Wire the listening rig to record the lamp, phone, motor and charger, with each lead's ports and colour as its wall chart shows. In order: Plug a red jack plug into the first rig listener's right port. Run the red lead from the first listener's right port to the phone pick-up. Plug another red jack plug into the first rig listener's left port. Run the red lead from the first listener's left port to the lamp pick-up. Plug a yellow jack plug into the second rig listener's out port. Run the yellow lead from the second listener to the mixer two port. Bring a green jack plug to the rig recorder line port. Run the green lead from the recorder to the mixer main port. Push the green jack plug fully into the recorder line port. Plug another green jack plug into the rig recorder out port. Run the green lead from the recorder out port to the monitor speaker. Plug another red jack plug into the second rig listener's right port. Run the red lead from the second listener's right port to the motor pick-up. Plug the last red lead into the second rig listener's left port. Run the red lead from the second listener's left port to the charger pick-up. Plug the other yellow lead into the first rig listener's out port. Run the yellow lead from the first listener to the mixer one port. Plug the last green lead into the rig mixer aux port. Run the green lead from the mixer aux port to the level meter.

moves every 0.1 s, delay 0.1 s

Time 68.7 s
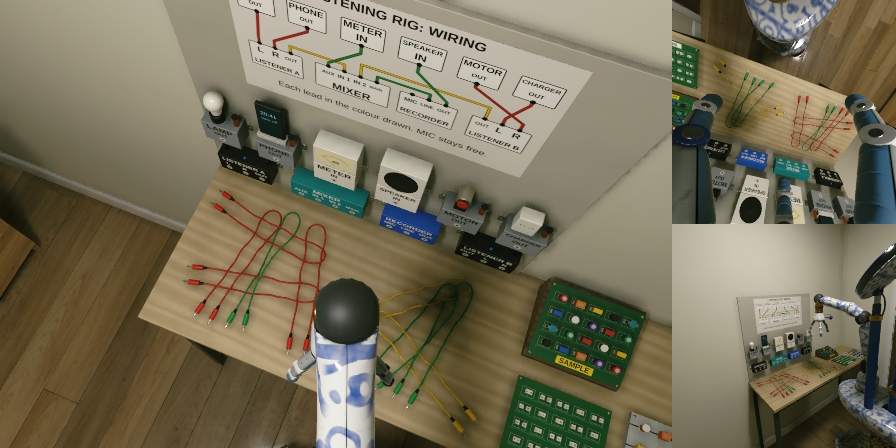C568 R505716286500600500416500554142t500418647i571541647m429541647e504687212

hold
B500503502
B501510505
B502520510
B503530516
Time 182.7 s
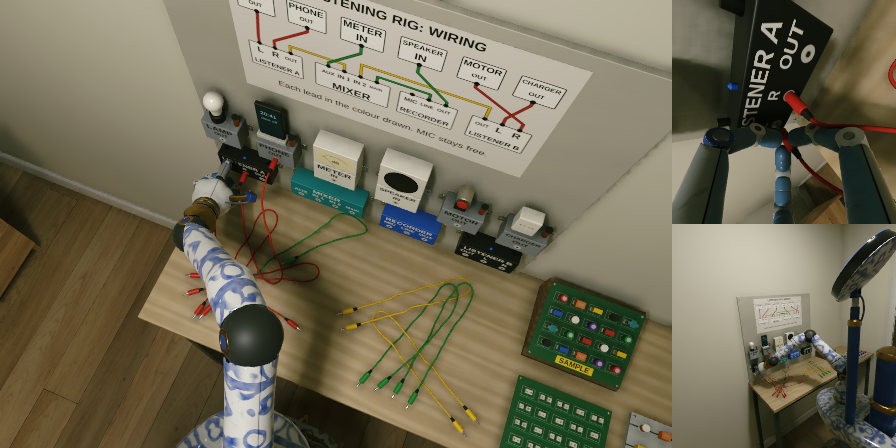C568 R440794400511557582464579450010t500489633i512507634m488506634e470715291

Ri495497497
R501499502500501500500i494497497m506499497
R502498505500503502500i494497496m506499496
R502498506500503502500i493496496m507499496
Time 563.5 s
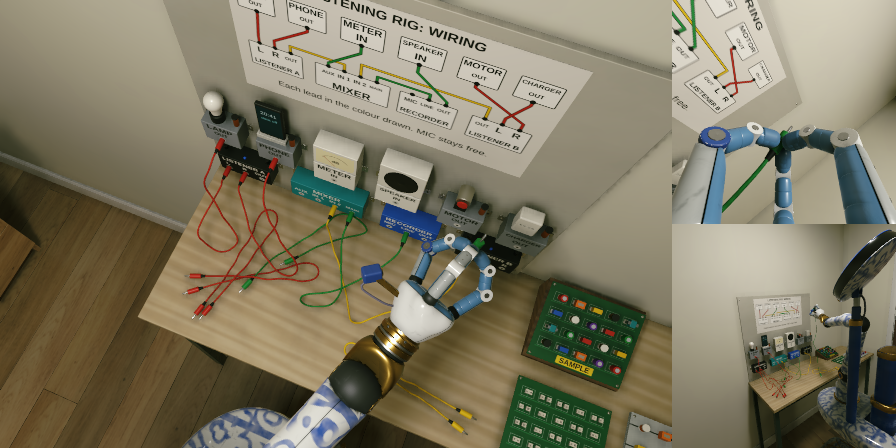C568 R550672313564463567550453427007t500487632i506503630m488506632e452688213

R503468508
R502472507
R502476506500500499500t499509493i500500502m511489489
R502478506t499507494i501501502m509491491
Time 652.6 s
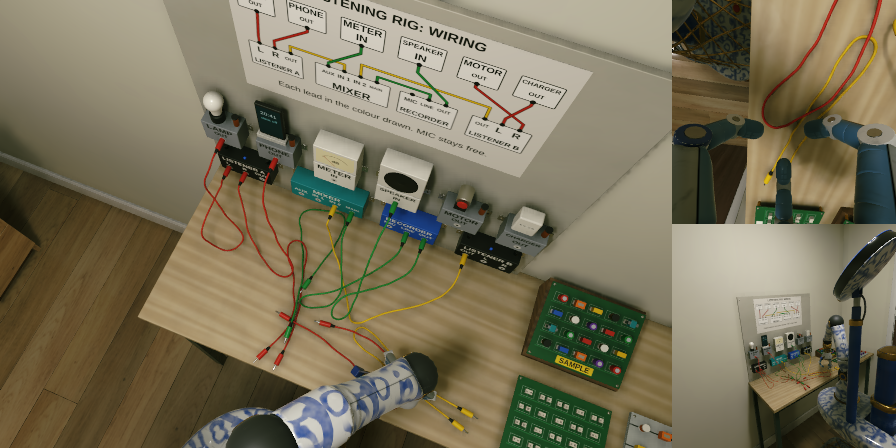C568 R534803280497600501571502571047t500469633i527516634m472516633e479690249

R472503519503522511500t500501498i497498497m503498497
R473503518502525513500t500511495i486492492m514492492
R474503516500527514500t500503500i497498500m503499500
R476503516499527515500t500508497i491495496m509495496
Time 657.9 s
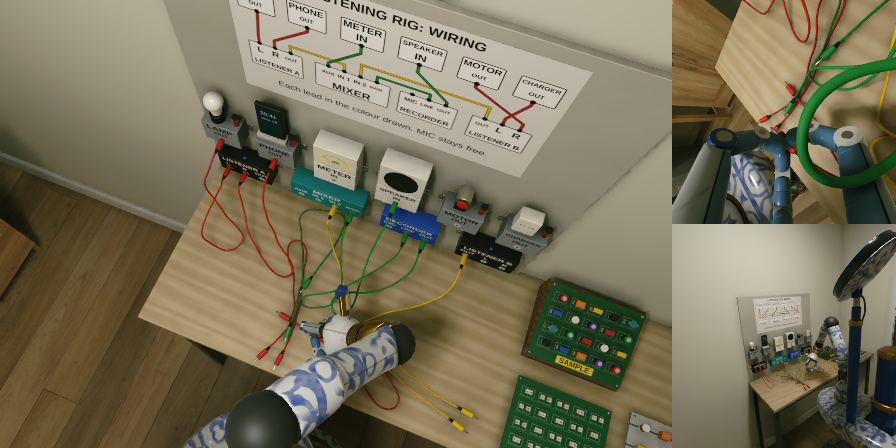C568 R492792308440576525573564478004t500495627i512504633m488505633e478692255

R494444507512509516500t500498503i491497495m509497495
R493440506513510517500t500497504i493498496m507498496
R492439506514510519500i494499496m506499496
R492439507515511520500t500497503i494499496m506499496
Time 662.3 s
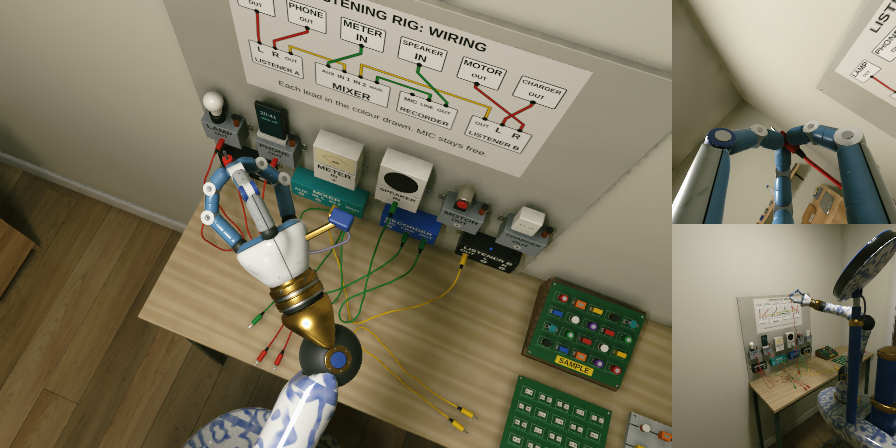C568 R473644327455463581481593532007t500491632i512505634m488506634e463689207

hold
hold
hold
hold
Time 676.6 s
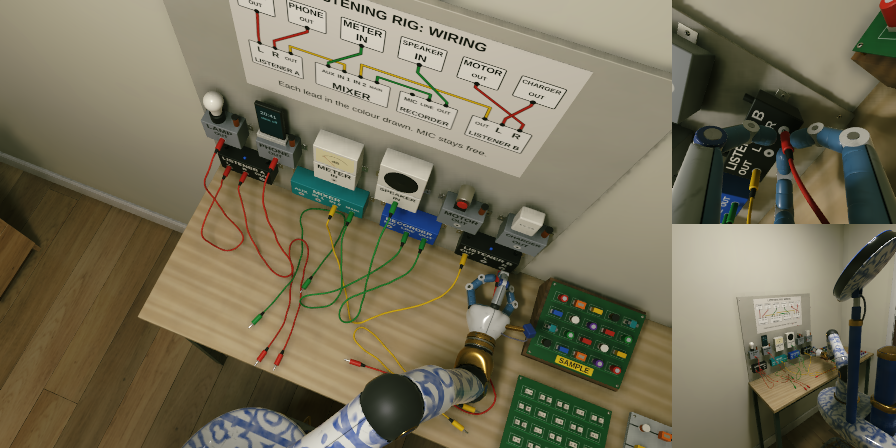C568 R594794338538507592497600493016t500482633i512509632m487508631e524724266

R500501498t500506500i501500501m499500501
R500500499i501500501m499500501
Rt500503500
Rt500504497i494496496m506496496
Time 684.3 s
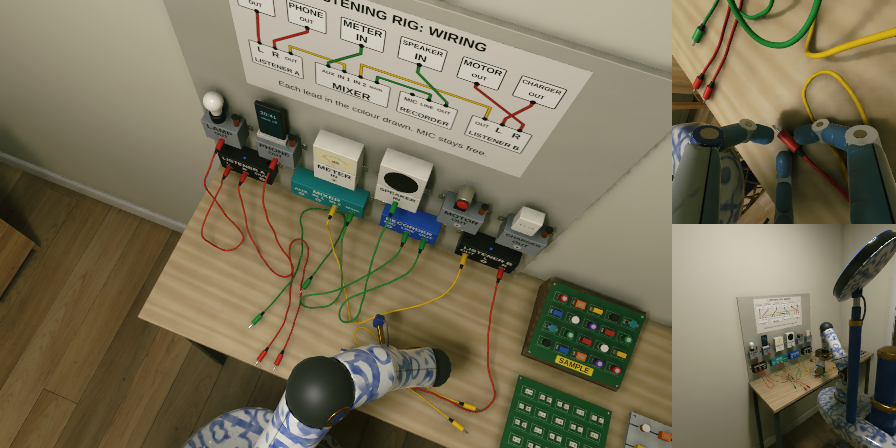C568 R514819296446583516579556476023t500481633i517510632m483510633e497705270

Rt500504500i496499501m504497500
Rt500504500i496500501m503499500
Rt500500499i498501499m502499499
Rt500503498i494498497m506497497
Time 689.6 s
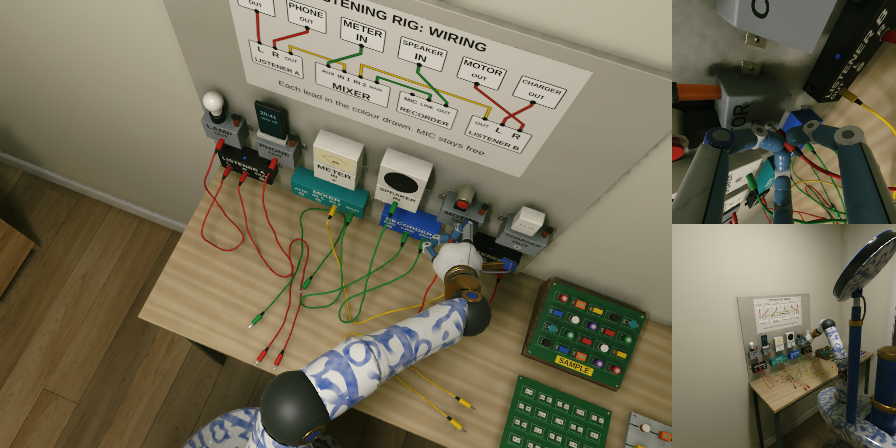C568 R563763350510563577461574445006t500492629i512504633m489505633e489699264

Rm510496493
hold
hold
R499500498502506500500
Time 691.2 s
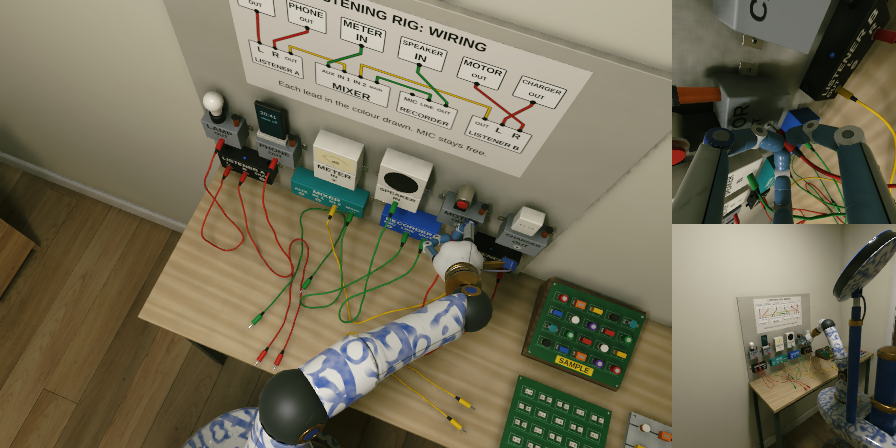C568 R563763349510566574459570442006t500491629i512504633m489504633e488699265

hold
hold
R501498501505501498500
R501496501509502497500
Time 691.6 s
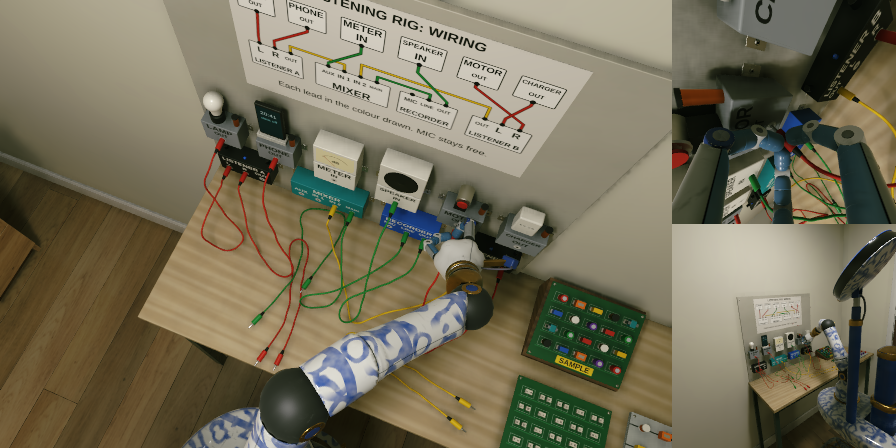C568 R563763350510566574458570442006t500491629i512504633m489504633e488699265

R500497500510503496500
R500499500510503496500
R500499501i491497494m509498494
R501499502502501499500
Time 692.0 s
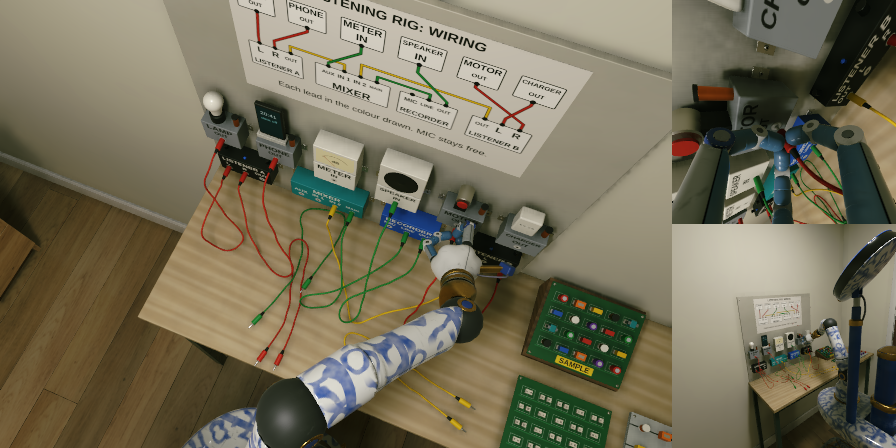C568 R564762350516555582461580455006t500492630i512504633m489504633e488697261

R502498503t500500501m508498495
Rt500499501i492498494
R501501503
R500502503i492498495
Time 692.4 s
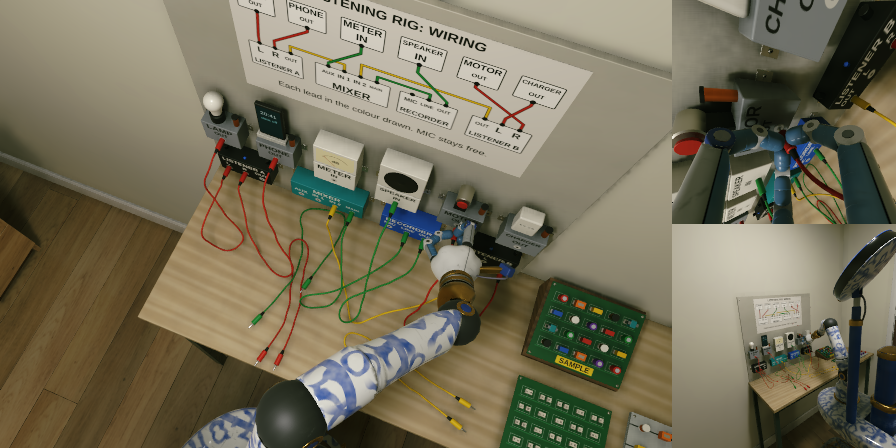C568 R564761350518553583461581456006t500492630i513504633m489504633e488697261

Rt500501499i491498495
R501500503t500503498i489497494m510497494
Ri488496493m511496493
Rt500503498
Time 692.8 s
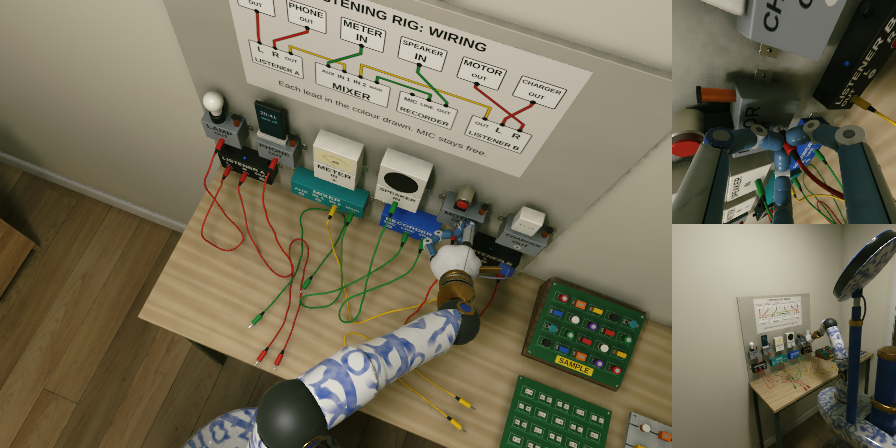C568 R564761351518553583461581456007t500491630i513504632m489505633e488697261

hold
hold
R499500502503503499500i489496493
R498501502507506499500
R498501501508506498500
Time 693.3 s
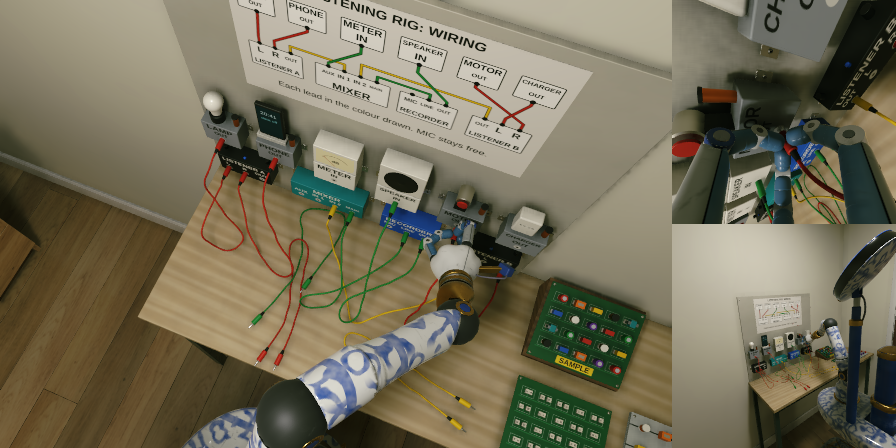C568 R564761351520551584461582459006t500492630i513504632m489505633e488696261

R499501500508504497500
R500501502
R501501504m510496493
R501500505
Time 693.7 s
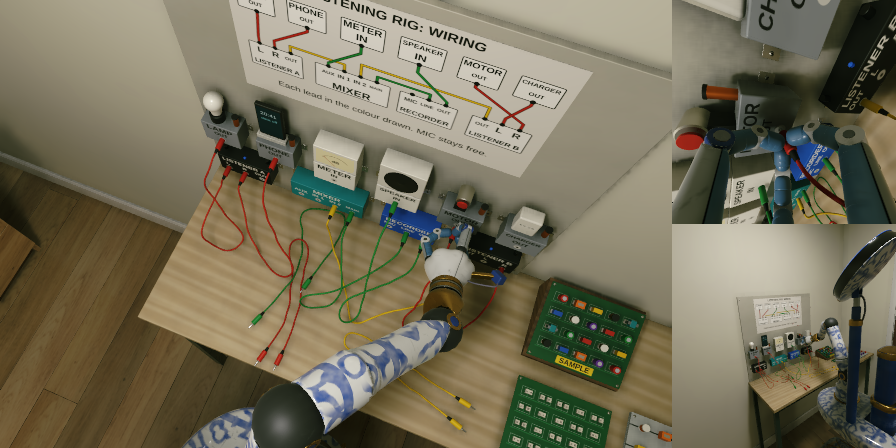C568 R564762351526542587461587470006t500492629i513504632m489504633e487696260

R500499505
R501498504i489495493m511496493
R502497503t500503499i488494492m512495492
R503499502
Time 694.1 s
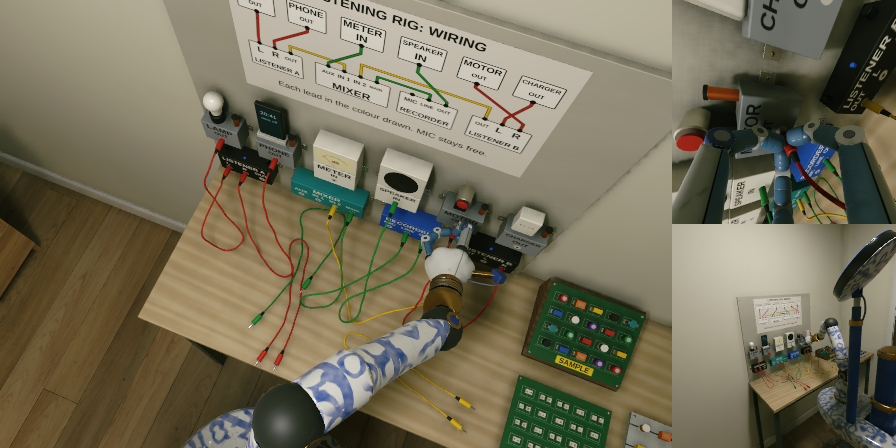C568 R564761352526542587461587470006t500492629i513505632m489505633e487696260

R503500502
R502501503t500502499i488495492m511495492
R500501503m511495493
Ri489495493m510495493
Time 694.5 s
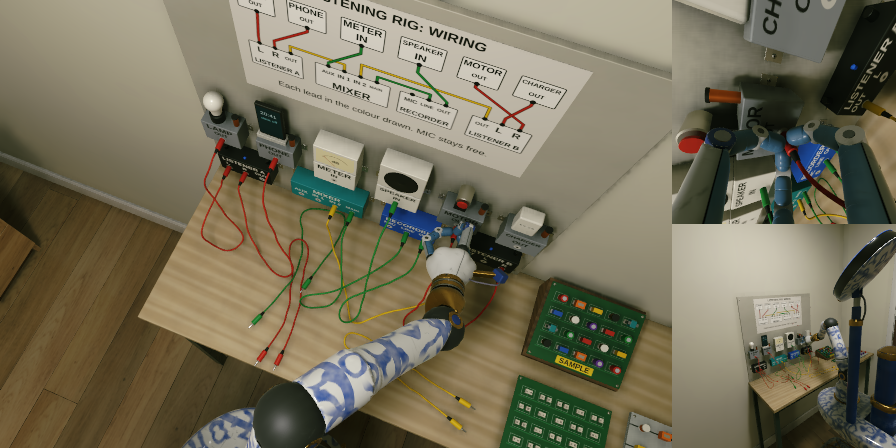C568 R565761352526542587461587470006t500493629i513505633m489505633e487696260

Rt500501500
Ri489496493
hold
R500500503501500499500i492497495m508497495
R500500503505500497500t500501500i497499499m503499499
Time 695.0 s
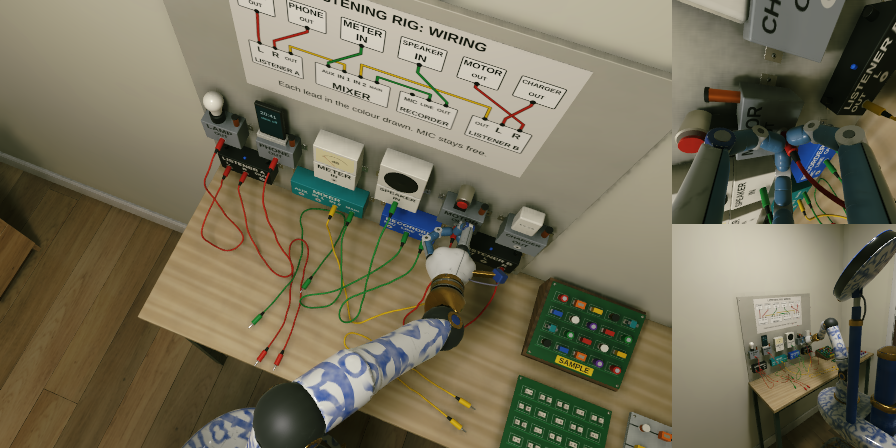C568 R565761352526542587461587470006t500493629i513505633m489505633e487696260

R500500502508500494500t500499500i501500500m499500500
R500501502509501492500t500498500m499501500
R500501501509502490500t500497500i502501500m498501500
R500501500509502488500t500497500i502502500m498502500
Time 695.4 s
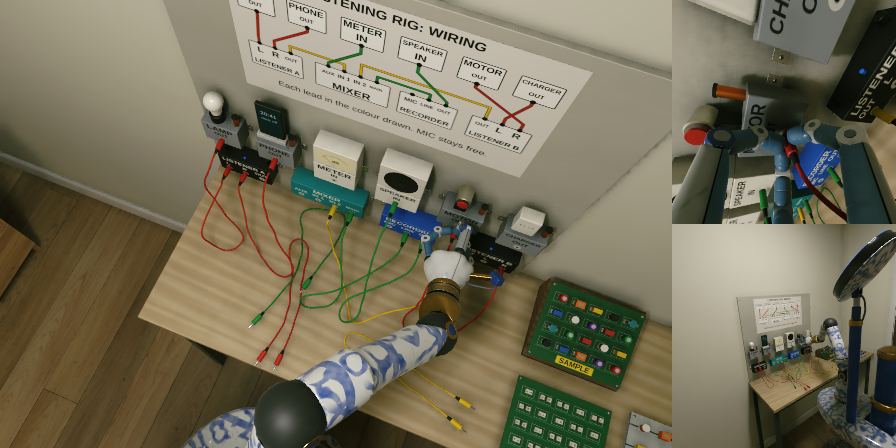C568 R565761353530531590468593479008t500492629i514505633m488505633e487697261

R499501499508502487500t500496500i503503500m497502500
R499502499506501486500i502501500
R500503498505500486500t500497502i500501500m498502500
R500503497504500490500t500497503i499501500
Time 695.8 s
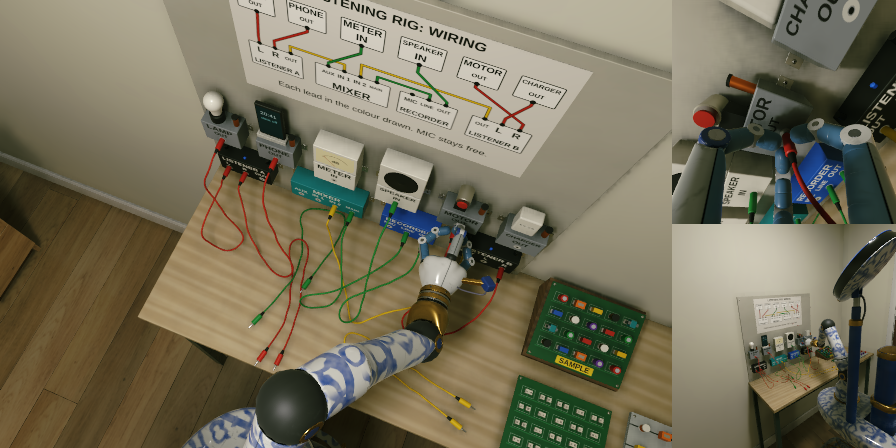C568 R565761352537512592490599491015t500487629i517507633m485507633e488699266

R499503498502500494500t500496503
R499501499501500497500i499501500
hold
hold
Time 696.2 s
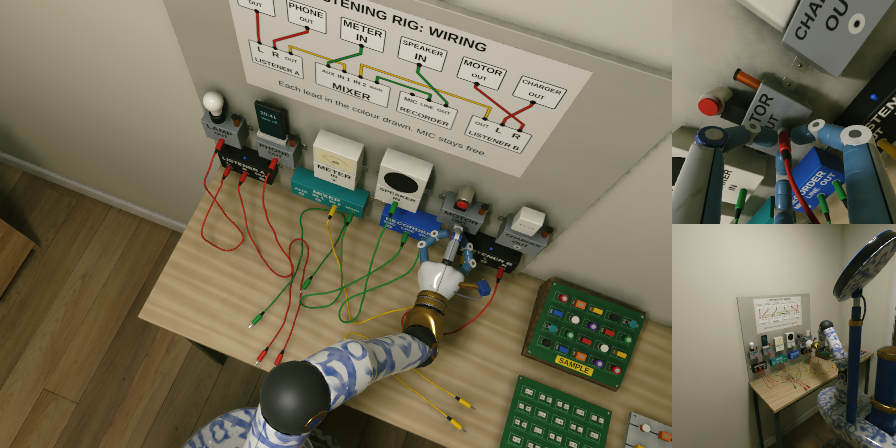C568 R565762351538507592498600493018t500484632i516508633m485508633e488700268

R499501500
R499502501t500502501i497499500m503499500
Rt500505501i495498500m505498500
Rm505497500
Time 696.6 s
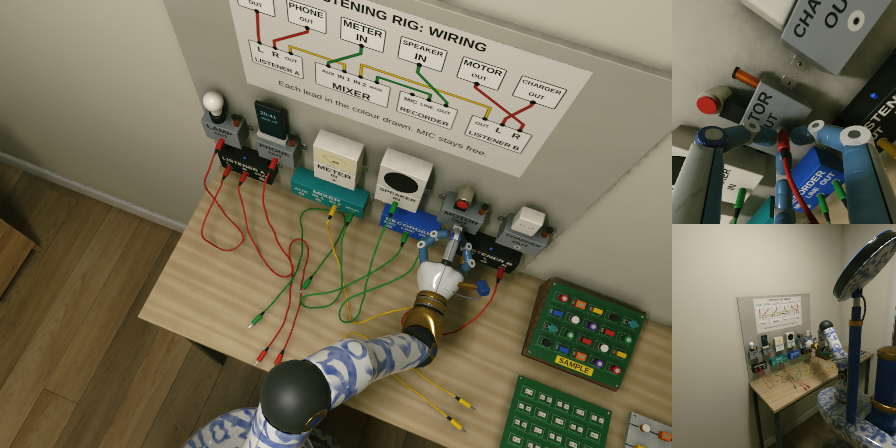C568 R564763352538507592498600494016t500484633i514508633m486508633e488701268

Rt500505500i495498500m505497500
Rt500504496i494496495m506496495
Rt500510491i486491487m514492487
Rt500514488i481489481m518489481
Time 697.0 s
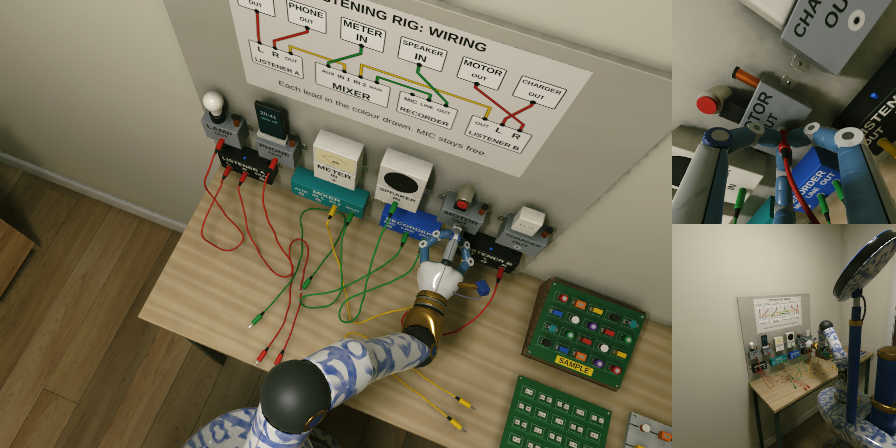C568 R564762352538507592498600494008t500488633i510506633m490506633e488701268

R501500503i483490484m517491484
R503500507t500515488i481489482m518490483
R504500511i480488481m519489482
R505501513
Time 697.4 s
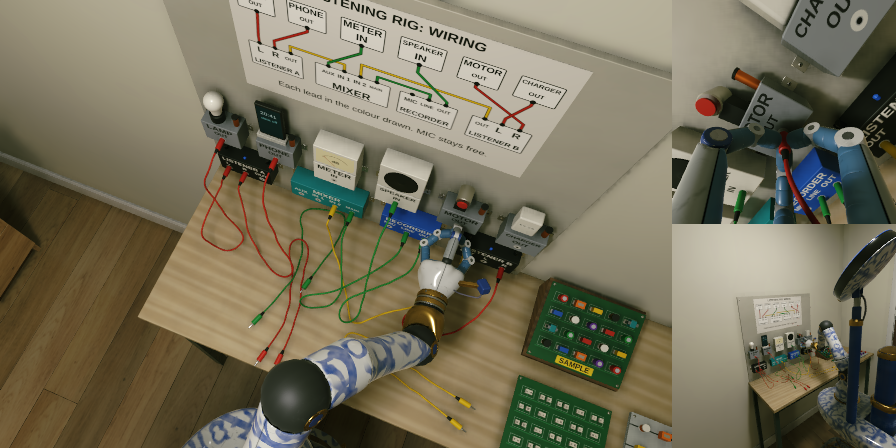C568 R565762353538507592498600494007t500488631i510506631m491506631e489701269

R504501512
Re499503506
R501500504
R500500500
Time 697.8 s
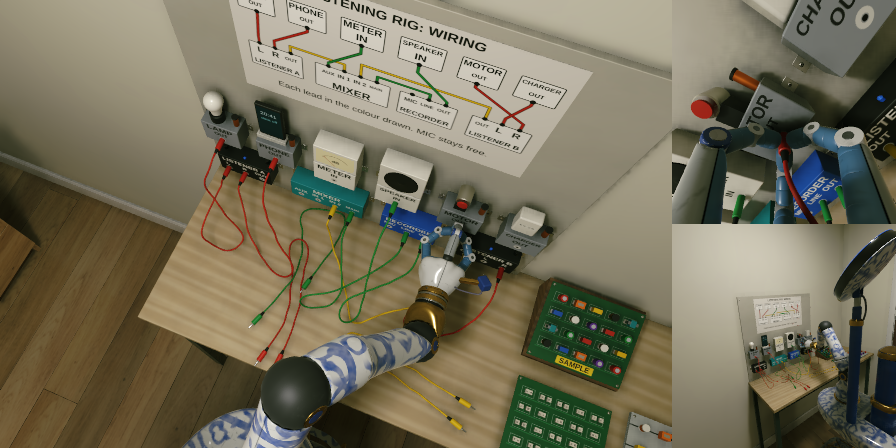C568 R565762354538507592498600494007t500488631i511505631m491506630e489702270

R500500499
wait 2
Rt500508495i488494492m510494492
Rt500499500i499500500m501500500
Ri501500500m499500500
Rt500498500i501501500m499501500
Rt500498500i502501500m498501500
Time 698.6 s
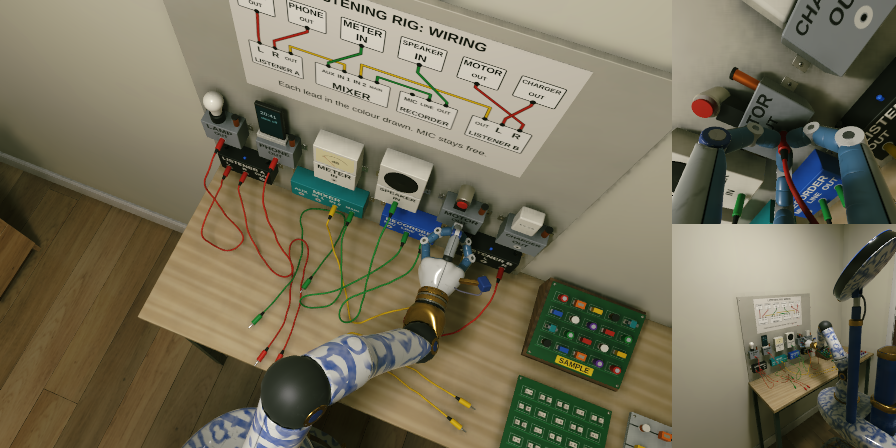C568 R565762353538507592498600494009t500486632i512506632m490506631e488701270

Rt500497500i502501500m498501500
Rt500497500i503502500m497502500
R500500500m497502500
Rm497502501
Rt500499501i501501501m497501501
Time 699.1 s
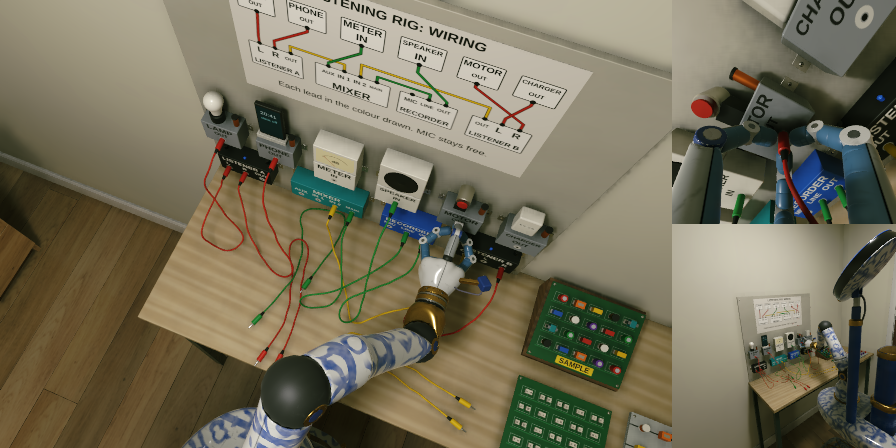C568 R565762354538507592498600494016t500483632i514507632m487508631e488701270

Ri501501501
Ri501501501
R500500500
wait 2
R498500494t500499500i501501500m499500501
R495499489t500498500m498501501
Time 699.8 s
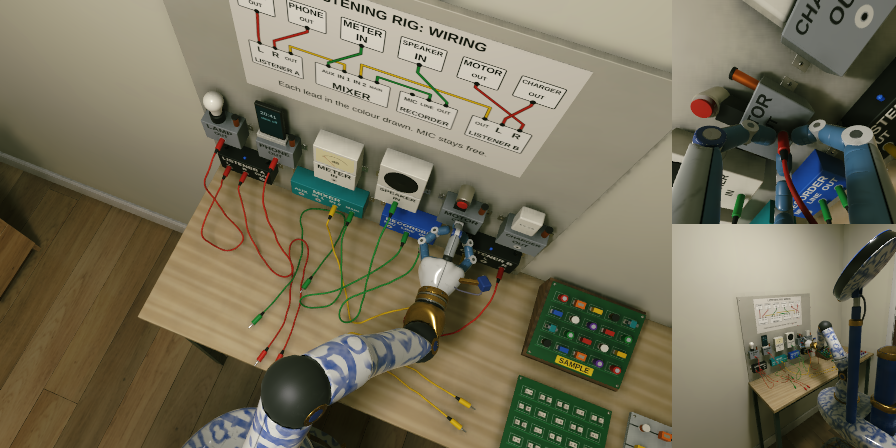C568 R565762354538507592498600494020t500482633i516509633m485509632e488701270

R494495484i501501500
R493492481t500498500i502501500m498501500
R491491478
R489492477499499499500
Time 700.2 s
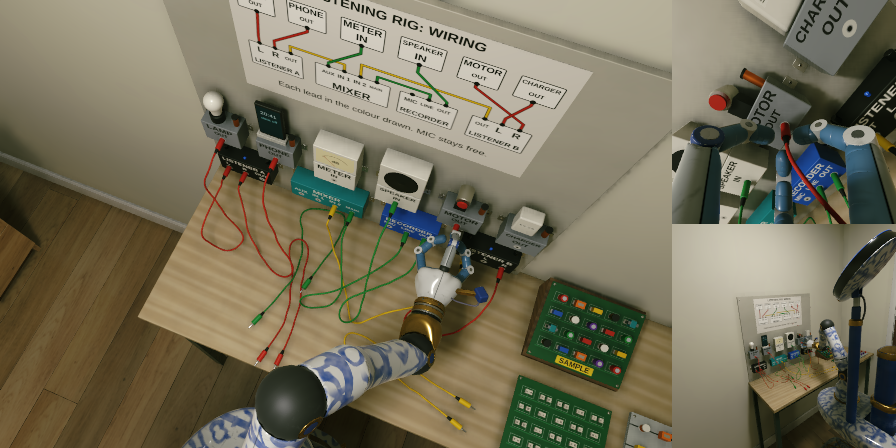C568 R562761347538507592498600494024t500480633i517510633m483510633e487698265

R482500478496497498500
R474511478492494497500
R466518476487489493500
R462521474483484489500
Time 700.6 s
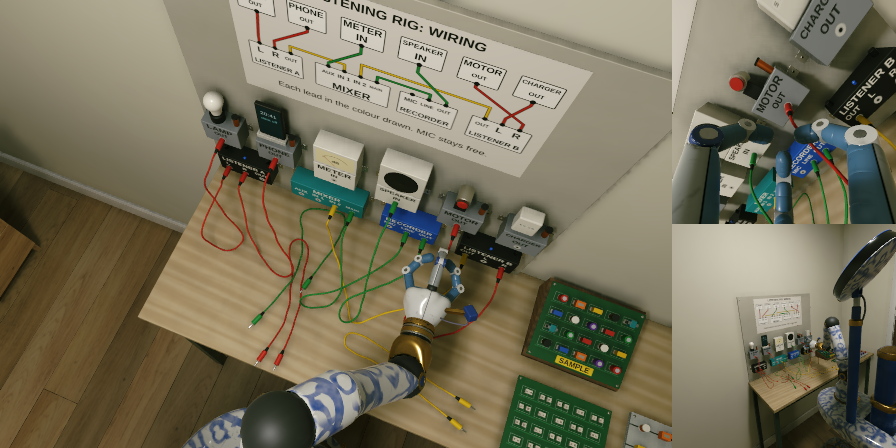C568 R554761337535511593501599488026t500479633i518510633m482510633e483693256

R462521473482481486500
R463520474482479485500
R466519476483478484500
R468517478484476484500
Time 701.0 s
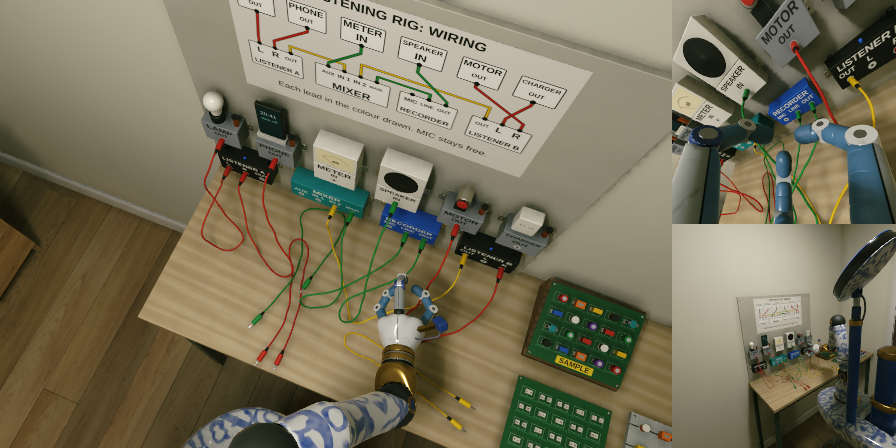C568 R535772324511533594530589465026t500479633i518510633m482510633e478689243

R472516481485476485500
R473515481485475485500
R475513483486474485500
R476513484487473485500
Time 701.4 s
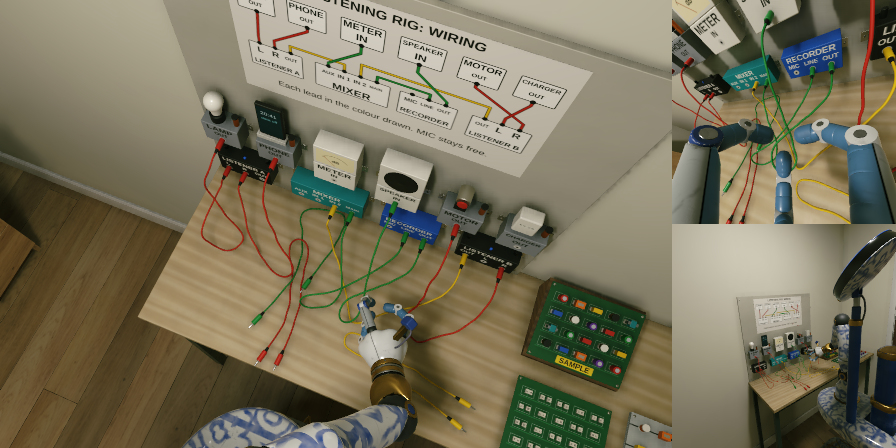C568 R523778316492550586558573463026t500479633i518510633m482510633e477688239

R478513486488473486500
R479512486489473486500
R479511487489472487500
R479511487490472488500
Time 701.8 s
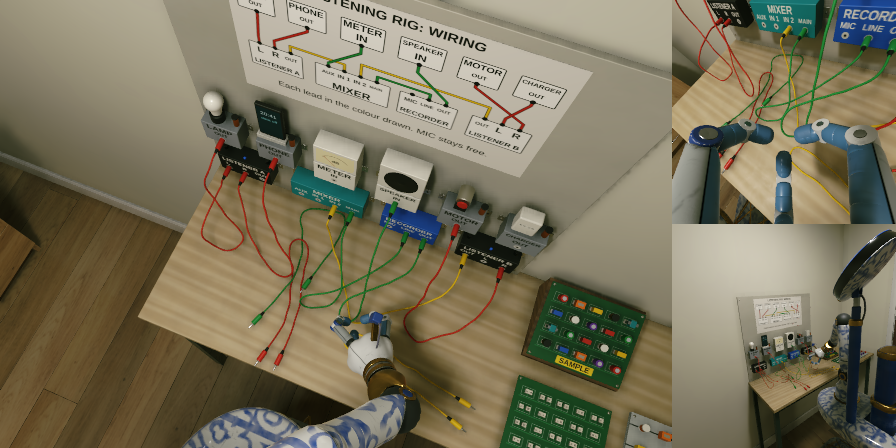C568 R512784309474568569584552481026t500479633i518510633m482510633e475687237

R481511488490472488500
R481510488490471489500
R481509489491471490500
R481510490491471491500
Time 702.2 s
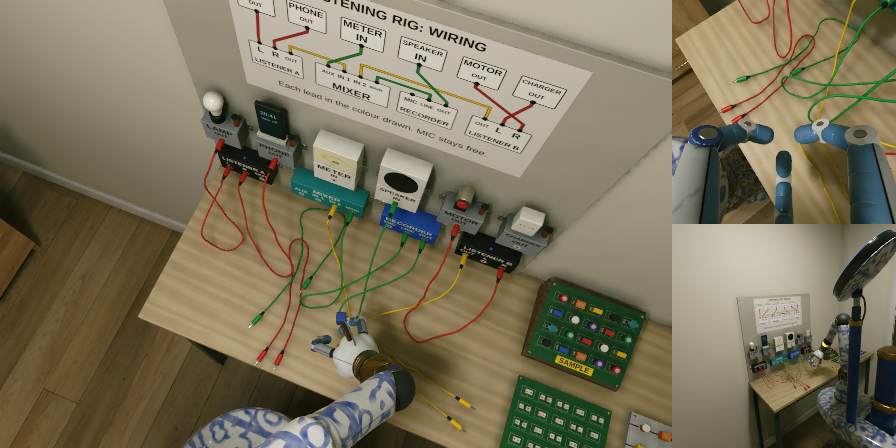C568 R503789303463582544593535513026t500479633i518510633m482510633e474687238

R481510490491470491500
R481510490491471492500
R481510489491471493500
R481510490491471493500
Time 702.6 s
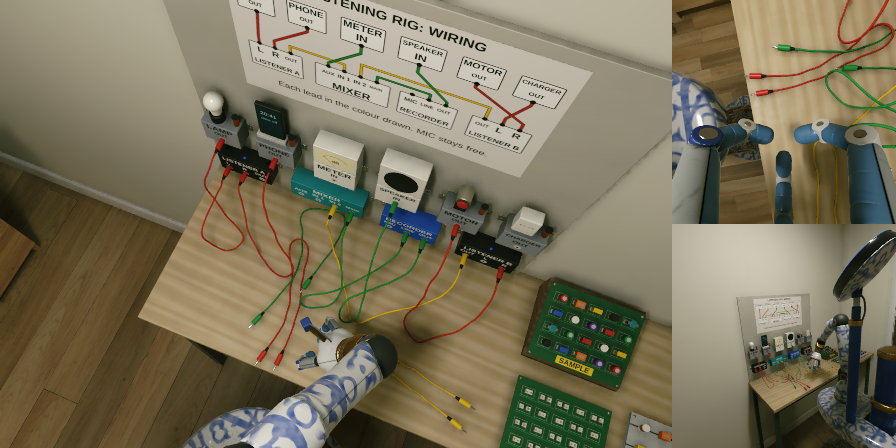C568 R494794297461591515583527549026t500479633i518510633m482510633e473688241

R481510490492470494500
R481510490491471494500
R481510489491471495500
R480510490491471496500
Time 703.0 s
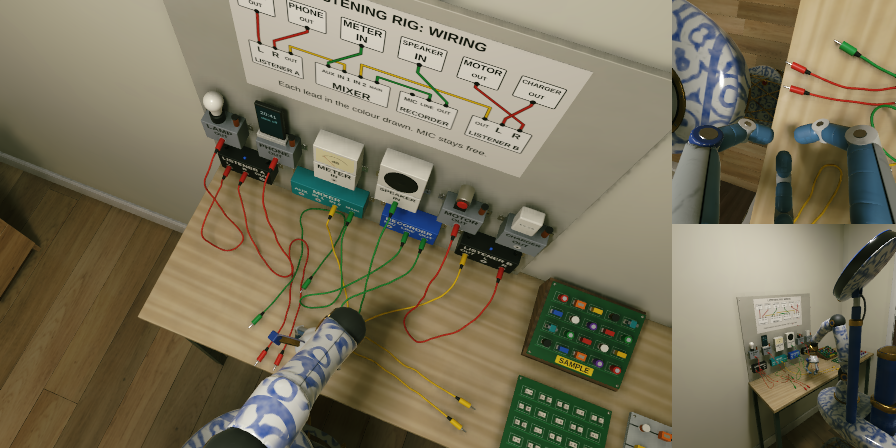C568 R486799292470595487556528578026t500479633i518510633m482510633e471688246

R480511490490471496500e488504517
R480512490490471496500
R481514489489471496500
R482516489488472496500
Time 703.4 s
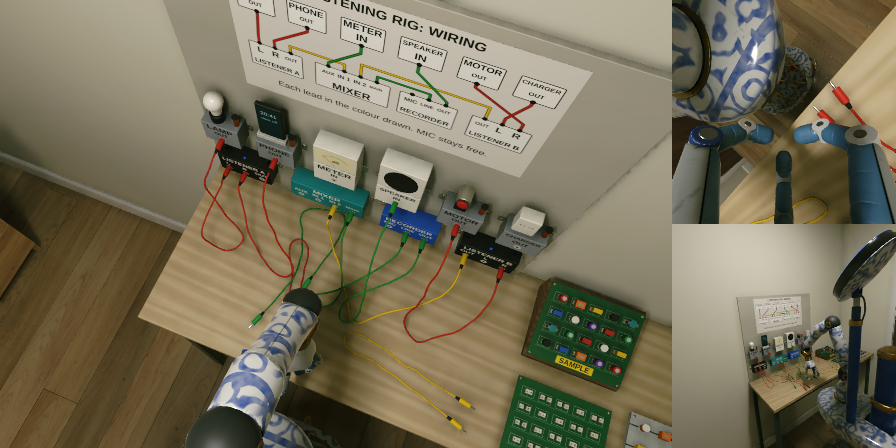C568 R478804287487592464520538590026t500479633i518510633m482510633e467690253

R484519493488475497500
R489520495489480498500
R494513497493488499500
hold
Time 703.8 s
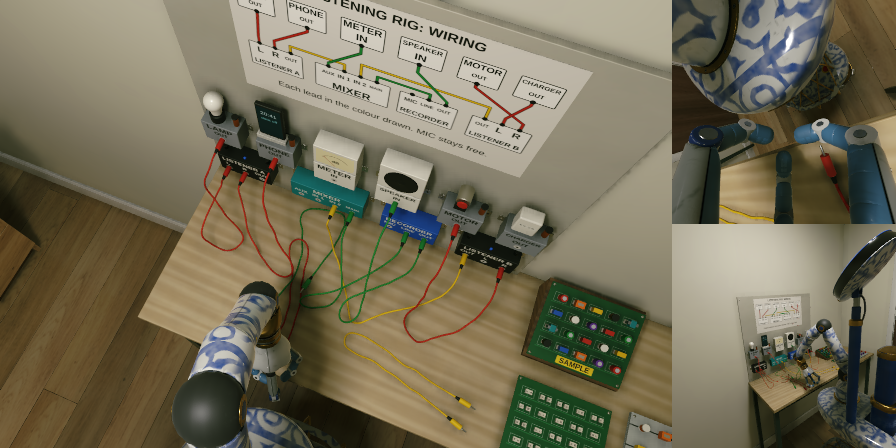C568 R472812282509584447488554583026t500479633i518510633m482510633e460695265

hold
hold
R498506507500500501500
R497512512499498501500
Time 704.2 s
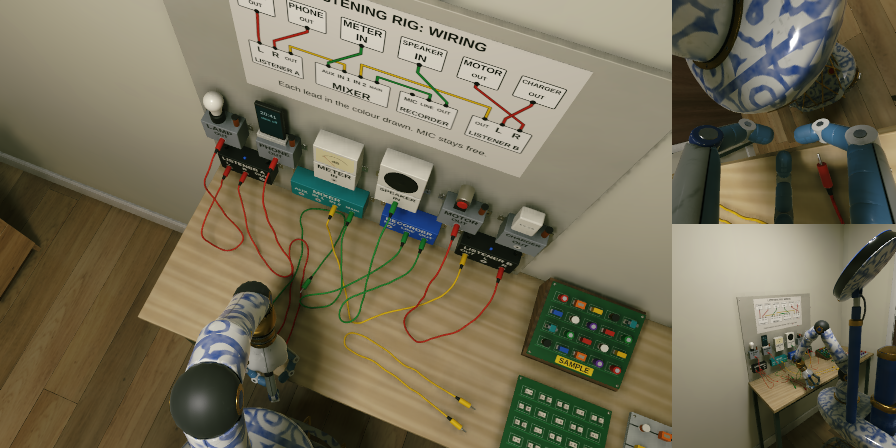C568 R471812282511583445485556582026t500479633i518510633m482510633e459696266

R498514510
R499513504
R502508506
R504503511
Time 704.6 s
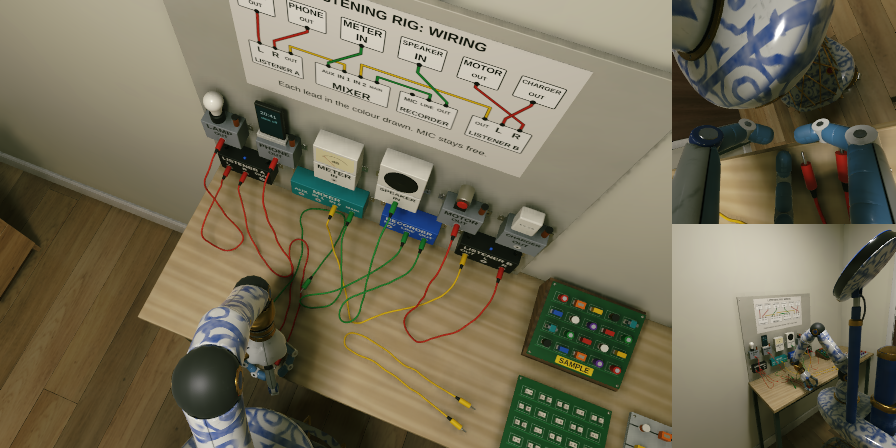C568 R471818286511582444483557581026t500479633i518510633m482510633e458700273

R503501512
R501500513501501500500
R502500513501504500500
R504500512500507500500
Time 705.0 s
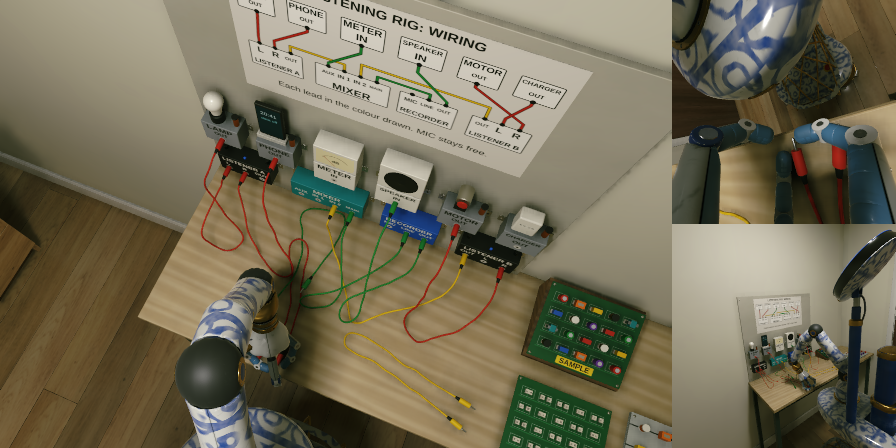C568 R472819292510583445484556581026t500479633i518510633m482510633e459703277

R504500510500510500500
R503500508500514500500
R502500505500521500500
R500500502500527500500
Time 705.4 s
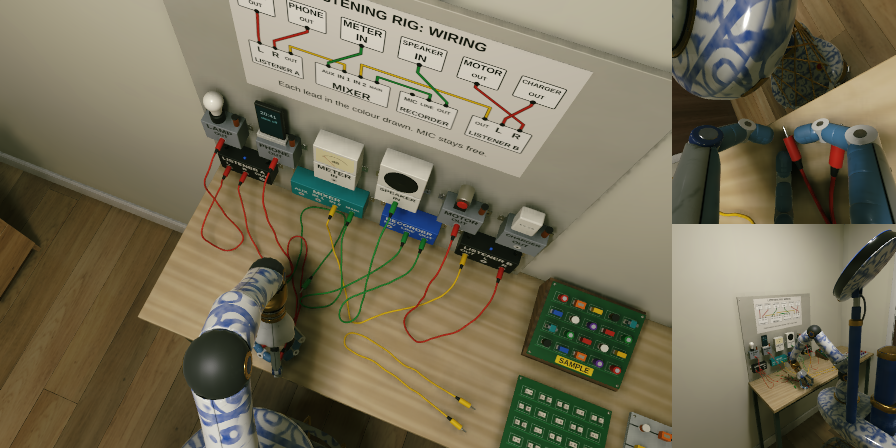C568 R473819296502583444496556583026t500479633i518510633m482510633e461705279

R499500501500529500500
R499500501500528500500i499501500
R500500501500517501500
hold
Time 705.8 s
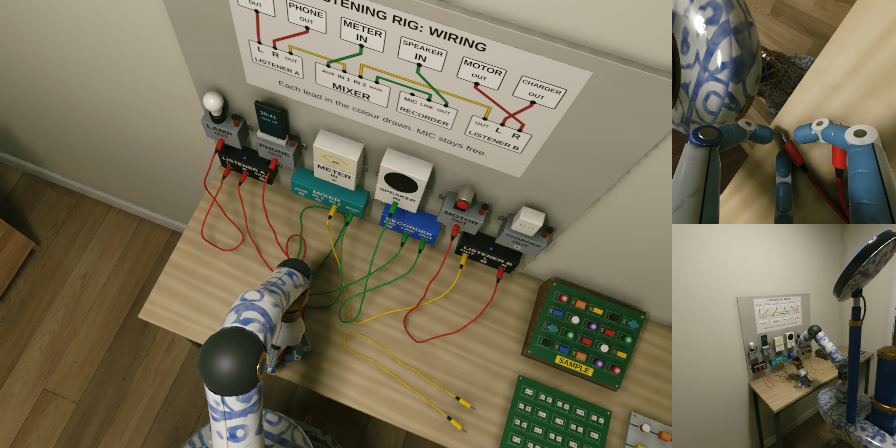C568 R472819297480583448531556577026t500479633i519510633m482510633e466705280

R500500500500501500500
Ri500501500
hold
R501499500500501500500
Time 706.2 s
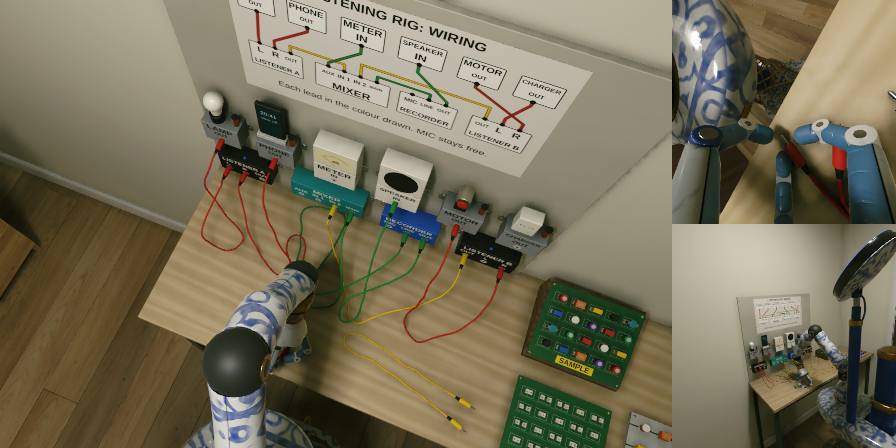C568 R472819297477583449535556575026t500479633i518510633m482510633e467705280

R502499502500505500500e499500500
R504498504500511500500
R505498505500513500500
R506498505500512500500
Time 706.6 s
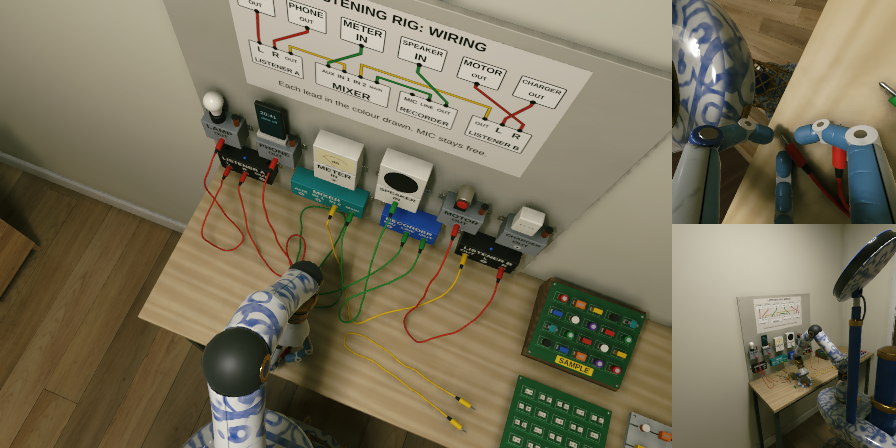C568 R472819298472583451541556572026t500479633i518511633m482510633e467705280

R503499503500508500500
hold
hold
R503500501500502500500i500499500
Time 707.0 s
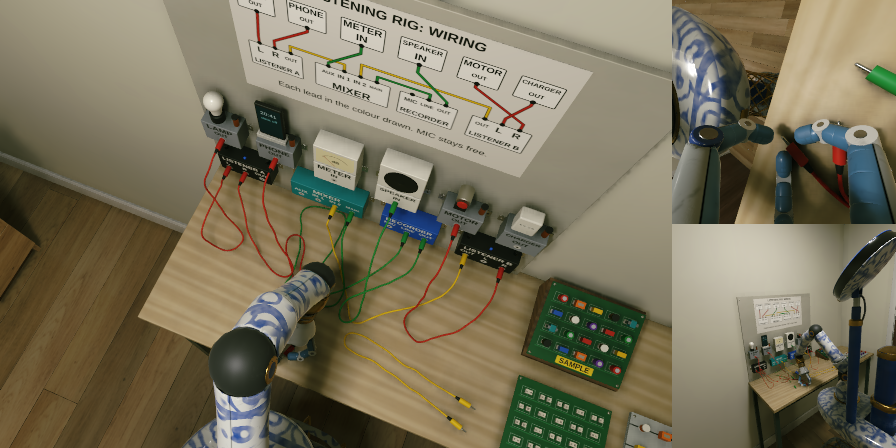C568 R474818299467583455549556566026t500479633i518511633m482510633e469705280

R506500503500505500500
R506500504500506500500
R506500503500506500500t500503500i497499500m503499500
R503503502t500505500i495498500m504498500
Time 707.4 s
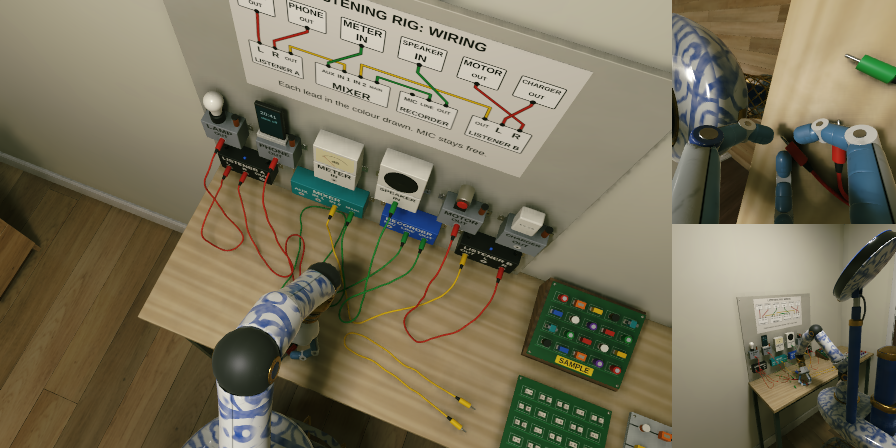C568 R475818300464583457553556564026t500479633i518510633m482510633e470705280

R501505500m504498500
R500504500t500504500i495499500m504497500
Rt500504500i495500501m504497500
Rt500504500i496500501m505498500
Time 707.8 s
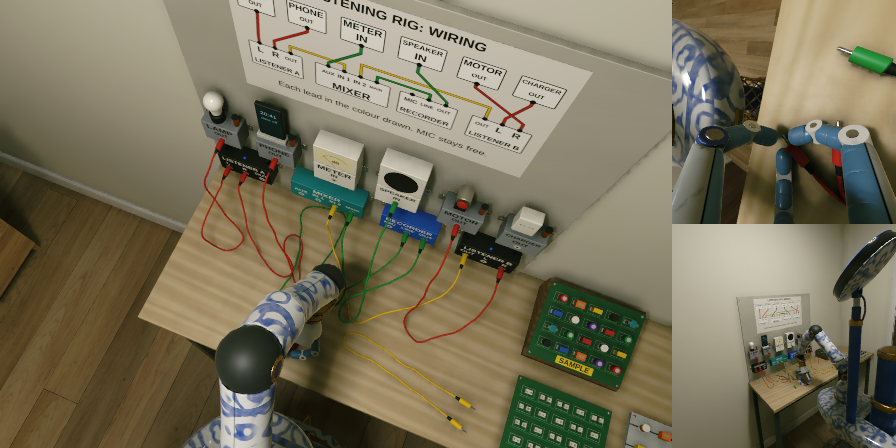C568 R476819301463583458555556562015t500484633i514505632m486508633e471706281

Rt500499500i499502500m501500499
Rt500501498i496500497m504498497
Rt500504496i492497494m508496493
Rt500509494i487495490m513493490
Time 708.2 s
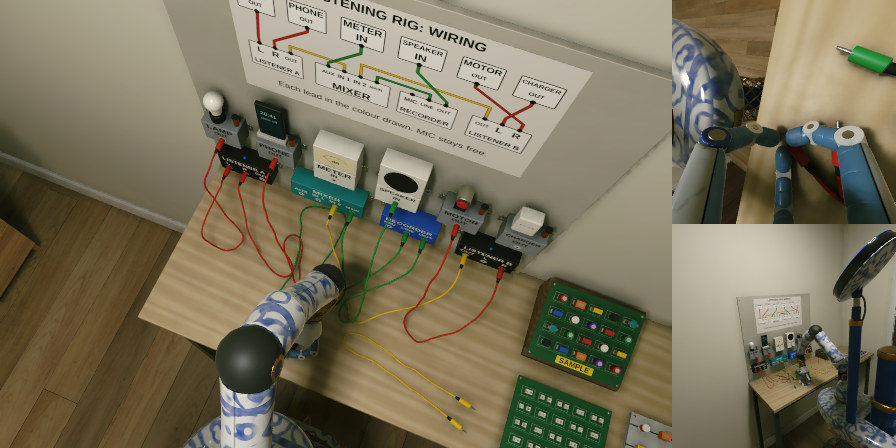C568 R476820301463583458555556562010t500486632i511504632m488506632e471706281

Rm512494490
R501499500t500502498i495500496m505499496
R501498500t500494502i504504501m496504501
R500497500t500489504i511508504m489507504
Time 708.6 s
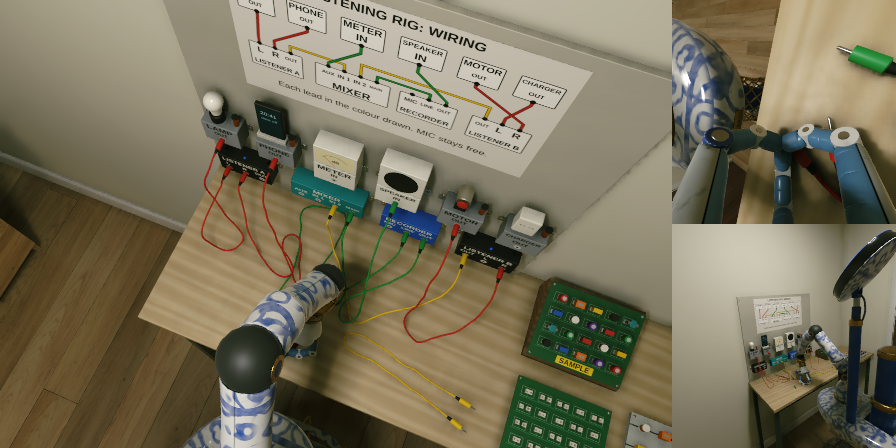C568 R476819301463583458555556562000t500491628i507502628m494502628e471706281

R500495500t500489504i511508505m489507505
Ri509506504
Ri504503502m496503502
hold
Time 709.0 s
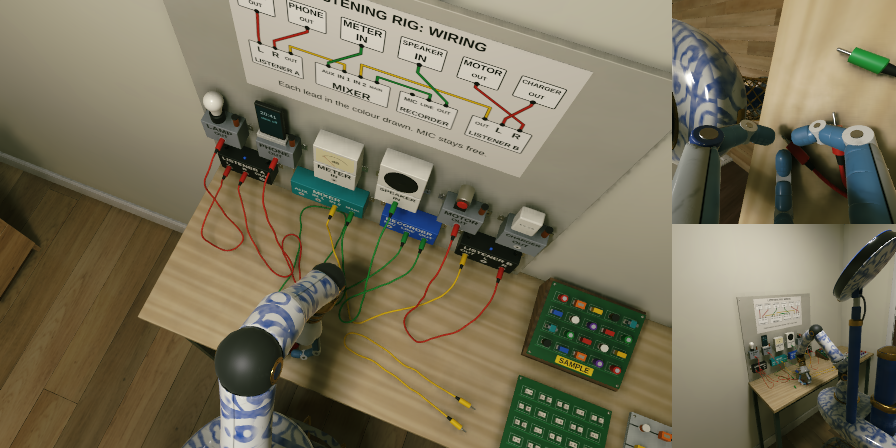C568 R476818301463583458555556562023t500480632i517509632m484509632e471705280

hold
Ri502501500
hold
hold
